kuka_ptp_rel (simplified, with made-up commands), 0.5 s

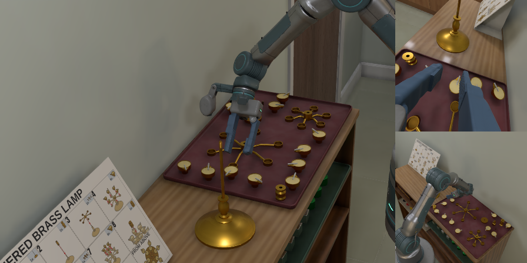R joints 15 37 101 58 55 52, 628 22 958, 23 66 -72, 95 -30 2, 39. Torso joints 165. Base. Camera 515 1593 1961, 11 -85 -51, -99 -9 -6

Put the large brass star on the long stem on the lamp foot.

PTP_REL {A1 11.35, A2 3.15, A3 -3.37, A4 -2.80, A5 3.98, A6 -2.75}
